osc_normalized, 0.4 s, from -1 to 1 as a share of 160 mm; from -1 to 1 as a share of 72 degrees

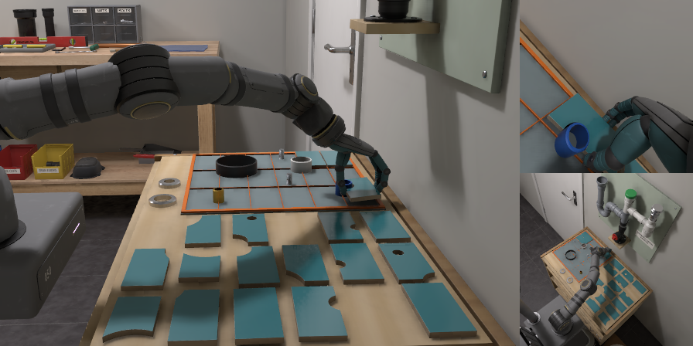R 677 236 42, 11 -3 -99, 99 -1 11, 51, tips 13 7 104, 18 70 105, 3 71 105. Base. Camera 433 -771 406, 5 95 -31, 100 -5 0

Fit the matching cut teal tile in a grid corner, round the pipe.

[-0.002, 0.012, -0.026, 0.010, 0.003, 0.000, 0.10, 0.000, 0.000, 0.000, 0.000, 0.000, 0.000, 0.000, 0.000, 0.000, 0.000, 0.000, 0.000]
